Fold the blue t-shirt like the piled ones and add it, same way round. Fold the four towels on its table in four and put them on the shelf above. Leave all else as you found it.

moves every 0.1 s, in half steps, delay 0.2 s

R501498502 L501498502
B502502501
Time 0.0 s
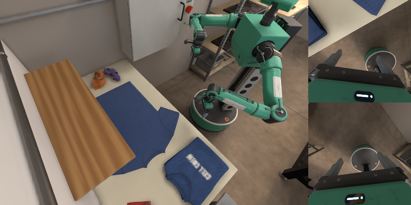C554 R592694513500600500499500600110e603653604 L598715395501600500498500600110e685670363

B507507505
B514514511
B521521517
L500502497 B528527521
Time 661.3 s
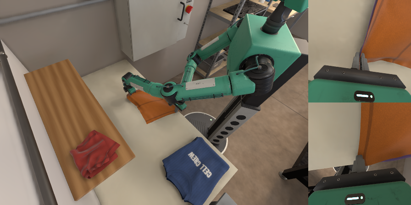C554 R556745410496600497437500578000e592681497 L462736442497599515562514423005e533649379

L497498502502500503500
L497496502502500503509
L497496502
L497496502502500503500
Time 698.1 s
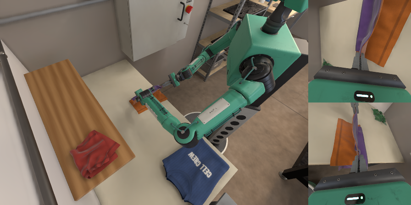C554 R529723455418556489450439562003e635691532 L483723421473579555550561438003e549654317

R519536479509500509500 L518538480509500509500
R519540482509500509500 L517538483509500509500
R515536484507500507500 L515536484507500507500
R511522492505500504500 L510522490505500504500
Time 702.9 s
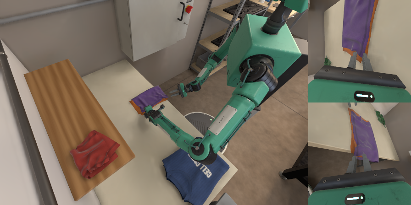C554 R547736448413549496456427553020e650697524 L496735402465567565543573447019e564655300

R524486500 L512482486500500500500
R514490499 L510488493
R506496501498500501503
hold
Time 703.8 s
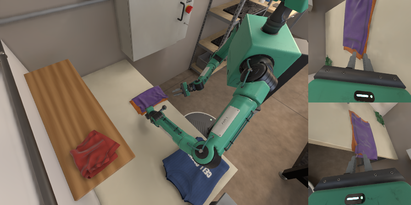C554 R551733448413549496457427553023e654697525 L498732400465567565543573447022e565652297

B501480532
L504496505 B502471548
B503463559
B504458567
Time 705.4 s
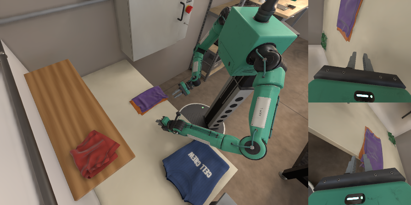C554 R551734441421549464440427533023e617697551 L519732376443567548559573467022e620652306

R512500533505486506510 L496482542498478484493
R512500543505484506500 L493478552499472481500
R512502543505482506505 L493478552499470481496
R508502541505482506500 L495482551499472481500
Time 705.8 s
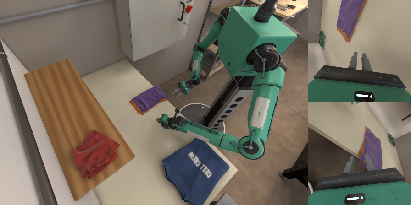C554 R552734445422547460440425528033e617693559 L519730382444572542568568473015e620659310

R504504539506484505505 L496484552499472481500
R501504539506484505500 L495486555499472481500
R500504537505482506506 L497488557499472481496
R497504537506482508500 L498492558499472481500
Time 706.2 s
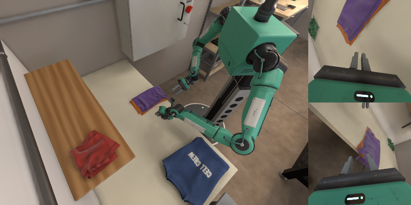C554 R553734454425546452441421517043e615687569 L517727393447580530581558488011e615668319

R494504536506484508505e483466537 L498492558499472481495
R492504533505484506500e480468534 L498494558499472481500
R485506531506482505505e482470530 L498496558499474481500
R482506530507480507500e483470527 L500498562499474481500
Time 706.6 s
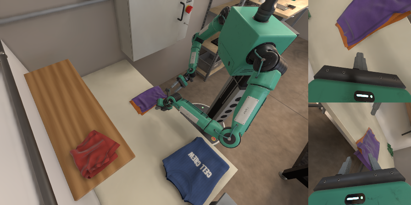C554 R552736462429544445444418506054e612679578 L516725405454587519589545506000e606675332

R479506530506480508504 L501500563500472480500
R478506531506480508500 L502502570500472480500
R476506532507480507505 L503504572499474481500
R475508533507480507500 L505506575498474480500
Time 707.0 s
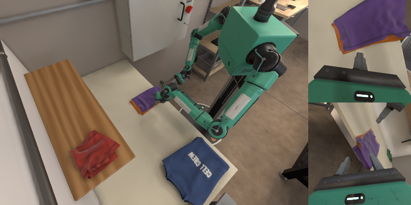C554 R547737468436544437448415494063e609673583 L515725419465593511592532524000e597681347

R476510532506478508504 L504508574499472481500
R476512532507478510500 L504510574499472481500
R475512533509480509504 L506512570499472481500
R473512532507480507500 L506514563499474481500
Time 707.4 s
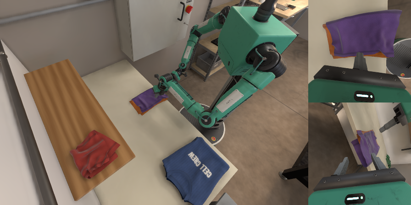C554 R541739475444543430455413482072e610670587 L515727435477597504589519542000e589684366

R473518532507480507500 L505522555500476483500
R470526527506488505500 L507546547501482487500
R465528516502496503500e527546458 L507564537
R475520506 L504548519
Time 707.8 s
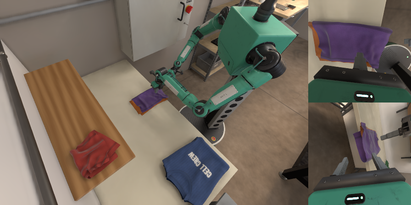C554 R535743482452545425463412471076e619676583 L516732448490600500581508558000e586684383

R493508500500500500500
L502498499
hold
hold
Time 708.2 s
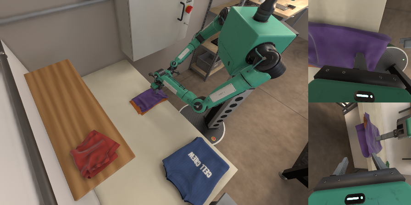C554 R531747484453545424464412471076e621680579 L516740452491600500580507560000e586685386

hold
R500498497 L502498496
R501498494 L501498494
hold
hold
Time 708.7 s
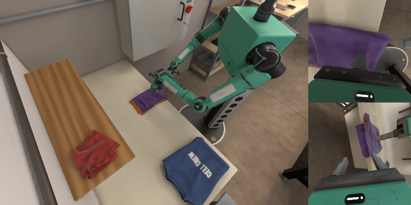C554 R531747484452545424464412471076e621680580 L517740452491600500580507560000e586685385

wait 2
L503500498
L503502498
L502502499
L502502499
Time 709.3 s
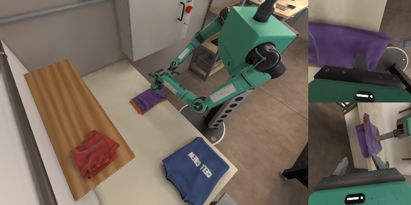C554 R531747483452545424464412471076e620680579 L517740451491600500580507560000e587685385

hold
L502502499
hold
L502502499
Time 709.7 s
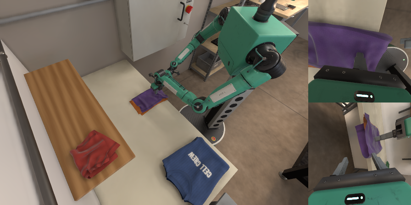C554 R531747483452545424464412471076e620680579 L516741452491600500580507560000e587685385

hold
hold
L502500499
hold
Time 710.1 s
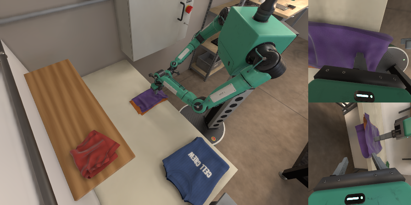C554 R531747483452545424464412471076e620680579 L516742452491600500580507560000e587685386

hold
hold
L502500499
L502504499
L502506499
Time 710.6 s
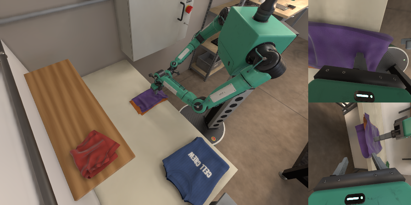C554 R531747483452545424464412471076e620680579 L516742452491600500580507560000e587685386

L502506499
hold
L502502499
hold
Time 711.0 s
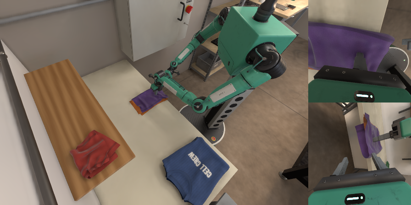C554 R531747483452545424464412471076e620680579 L516744452491600500580507560000e587686386

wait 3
L502500496
L503502498
L506502501
L507502503
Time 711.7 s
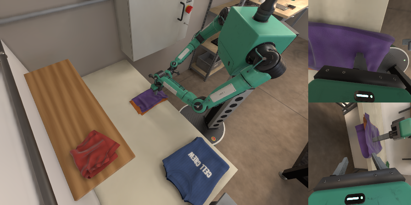C554 R531747483452545424464412471076e620680579 L516744451491600500580507560000e587686386

L508502504
L508502504
L510502503
L510502503
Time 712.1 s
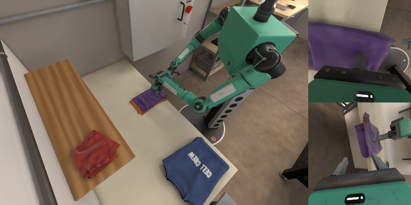C554 R531747483452545424464412471076e620680579 L517745452491600500580507560000e587686387

L510502503
L508502504
hold
hold
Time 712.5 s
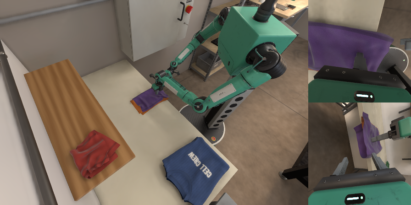C554 R531747483452545424464412471076e620680579 L519745453491600500580507560000e588686387

L503500498
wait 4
L504468495498498504510
L510442493497498510517
L515444494494500519500
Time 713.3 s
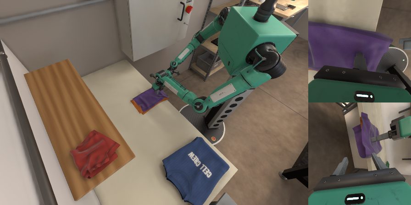C554 R531747483452545424464412471076e620680579 L519745454491600500580507560000e588687387

L525466497490502527512
L533478501488500531500
L540484504489500530513
L541488505489500530500
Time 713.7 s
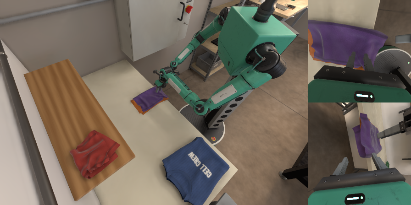C554 R531747483452545424464412471076e620680579 L523734453476597494578523559029e592689381

L541490505489502530510
L539494506488502531500
L536498506487502529507
L533500508485502528500
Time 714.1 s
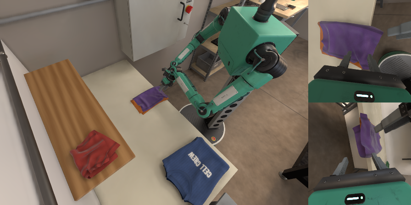C554 R531747483452545424464412471076e620680579 L531732455455588487570544556052e598692379

L530504508484502529507
L531508509483504527500
L530512508483504527507
L529516509483504527500
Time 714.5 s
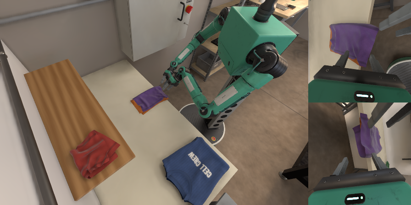C554 R531747483452545424464412471076e620680579 L538733457437575478560564548066e601694380

L527520510483504527507
L529524509483504527500e506504523
L527530507484502526500
L525546507488502518500
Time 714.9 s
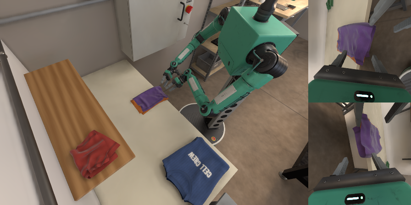C554 R531747483452545424464412471076e620680579 L543736459424559473548579538080e603695383

L524558505493502510500
L516540501
L507514500500500500503
L502500499500500500500
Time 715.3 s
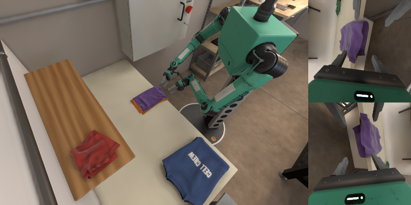C554 R531747483452545424463412471076e620680579 L548747460416545469536588529080e607697389

hold
hold
hold
R482502486494500509509 L486506483496504508514
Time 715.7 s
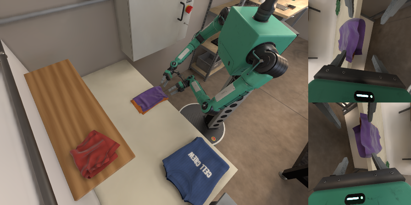C554 R531747483452545424464412471076e620680579 L549747461416545469536588529083e607697389

R465506476489500515514 L469512471492506516523
R465506469488500514500 L459514468490506517500
R466502470491500511500 L460508472492504513500e478490494
R471502469 L457504474e476488490
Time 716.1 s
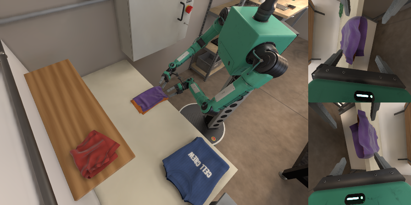C554 R525748479450536421471407476090e625689568 L543750456412536470529593524106e605696387

R475500469500500503500 L454500477e477488489
R477498468 L454498477e479490488
R478498466 L454498477e477490489
R477498468 L454498477
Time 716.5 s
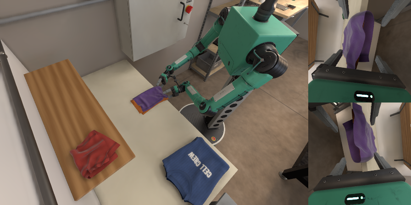C554 R519748473449533421473406478090e621693560 L533750451411533470527594522106e600694385

R478498469 L455498478
R488498479 L473498487
hold
hold
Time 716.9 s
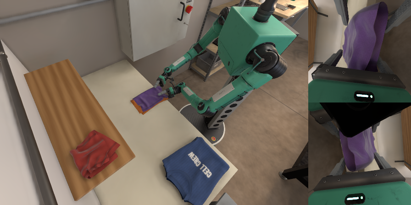C554 R514748467449533421473406478090e616694556 L524751447411533470527594522106e597692383

hold
hold
hold
R503496500500500500495 L506496501500500500494
R504496502500500500490 L511492505500500500488
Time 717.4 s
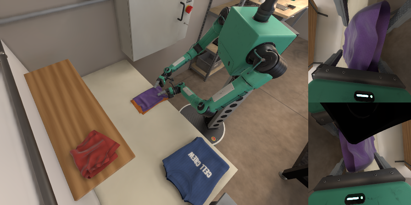C554 R515748467449533421473406478090e616694557 L524751447411533470527594522106e597692383

R507496503 L515492507
R507496503498500501495 L515492507500500503494
R505496504 L514492505
R505496504500500500496 L514494505500500500494
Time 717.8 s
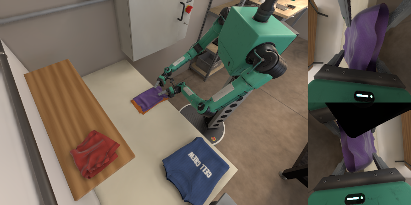C554 R515748467449533421473406478075e617694557 L526749448411533470527594522088e598692384

R505494504 L514494505
R507494503500500500495 L512492506500500500493
R507494503 L512492506
R505492504500500500494 L514492505500500500491
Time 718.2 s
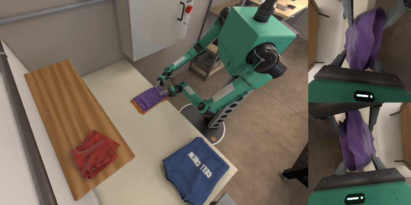C554 R516747468449533421473406479066e618694558 L529748450410532470527594521075e599693384

R505492504 L514490505
R505492504501500502492 L512490503500500500489
R506490501 L511490505
R506488501500500500490 L511488505501500502487
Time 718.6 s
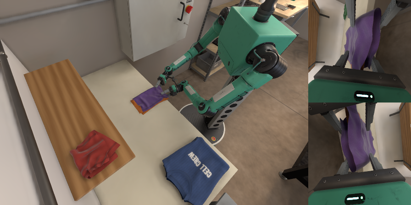C554 R517746469449533421473406479053e618693560 L531747451410533470527594521057e599693384

R504488502 L510486503
R504488502 L508488501
L504492499
L503496498
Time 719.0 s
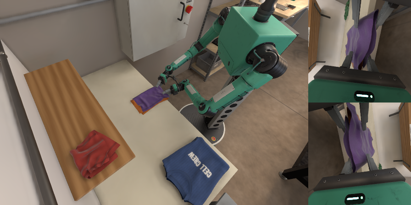C554 R518744470449533421473406479042e618692562 L533745452410532470526594522042e600693384

R502498499
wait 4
R503498500
hold
hold
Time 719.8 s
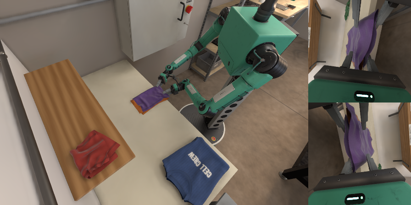C554 R518744470449533421473406479042e618691563 L533744452410532470526594522042e600694384

hold
R502496499500500500495 L502498499500500500495
R502496496
R502496496500500500495 L500496497
L500496497500500500495
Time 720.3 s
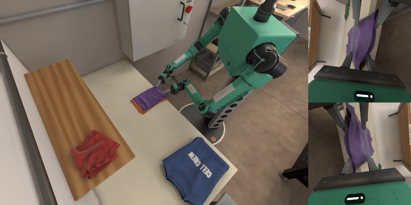C554 R518743471449532421473406479037e618691563 L533744452410532470527594522041e600694384

R502496499501500502495 L500496497
L500496497500498500495
R502498499500500500495
L502498499500500500495
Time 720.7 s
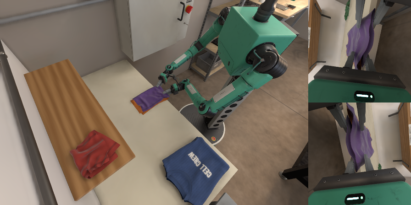C554 R518743470449532421474406479027e618691563 L533744452410532470527594522027e600693383

R500498497500502500495
L502498499500500500495
R502498499500500500495 L500498497
L500498497500500500495
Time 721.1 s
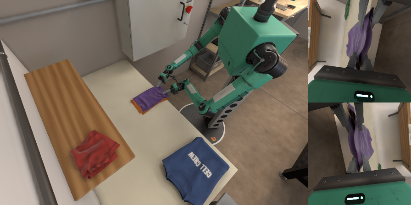C554 R518743470448532421473406479017e618691563 L533744452411533469527594522022e600693383

R502498499500500500496
L502498499500500500497
hold
hold
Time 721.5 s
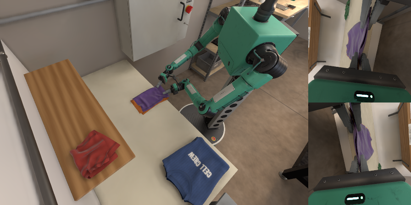C554 R518743470448532421473406479008e618691563 L533743452411533469527594522009e600693383

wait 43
R502498499501500502497 L500498497500500500497
hold
R502496499
hold
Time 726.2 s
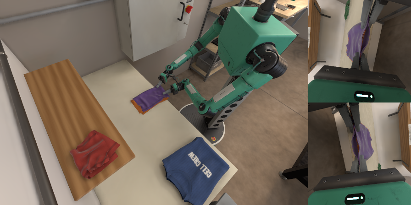C554 R518743470448532421474406479004e618691563 L533743452411533469527594521006e600693383

L502498499498500501497
hold
hold
R519494486501512502500 L513494481500510503505e494492465
